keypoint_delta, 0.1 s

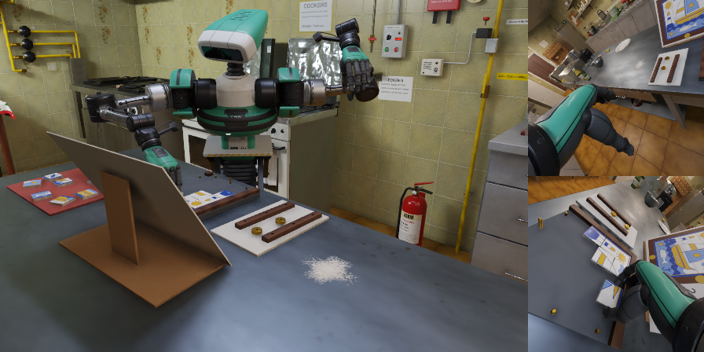R -276 430 1079, 2 100 -3, 70 -3 -71, 33, tips 16 12 124, 16 74 125, 7 45 63, -10 43 56, -22 42 51. L 264 161 1256, 1 99 -16, -3 16 99, 96, tips 15 12 123, 21 -106 124, 4 -106 125, -13 -107 122, -28 -104 102. Base. Camera 468, 0 34 94, 100 1 0

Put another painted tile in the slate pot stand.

R492498507513503491519494485t500499500i500502500m500500500r500499499l501500500 L500500500 B500500500
